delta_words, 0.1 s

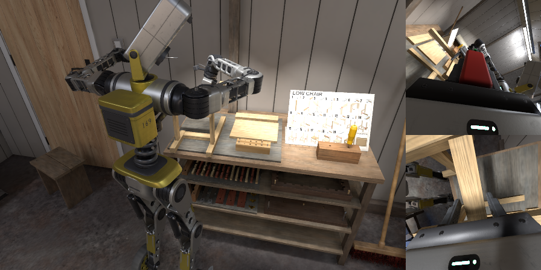R -29 580 1307, -34 94 8, 23 1 97, 58. L -299 395 1444, 96 1 -27, -18 -71 -68, 42. Base. Camera 1620, -2 53 85, 100 4 0

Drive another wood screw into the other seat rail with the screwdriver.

R right 7 up 19 near 2 L up 1 tipaway 0 close 10 B500500500
